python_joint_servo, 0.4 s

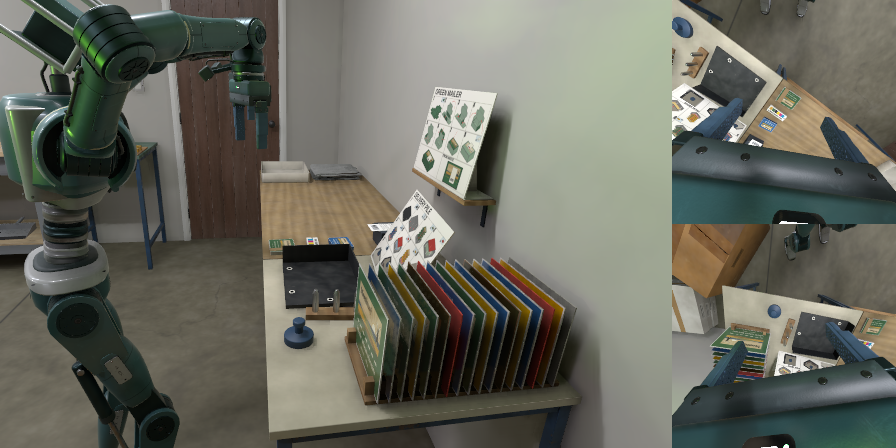R joints -8 128 31 107 -48 95 -148, 357 -322 505, 0 0 -100, 0 100 0, 110. L joints 131 15 -113 66 -50 97 -134, 503 89 515, 0 0 -100, 0 100 0, 110. Torso joints 505. Base. Camera 4 -1194 651, 52 78 -34, 84 -55 4
right.servo_j([-0.147, 2.237, 0.537, 1.860, -0.842, 1.657, -2.584])
right.gripper.move(0.110)
left.servo_j([2.284, 0.261, -1.973, 1.159, -0.875, 1.694, -2.342])
left.gripper.move(0.110)
torso.move(0.505)
base.move(0.000, 0.000, 0.000)

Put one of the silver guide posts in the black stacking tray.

right.servo_j([-0.147, 2.239, 0.538, 1.861, -0.840, 1.656, -2.583])
left.servo_j([2.285, 0.263, -1.974, 1.160, -0.876, 1.694, -2.343])
base.move(0.044, -0.063, 0.113)
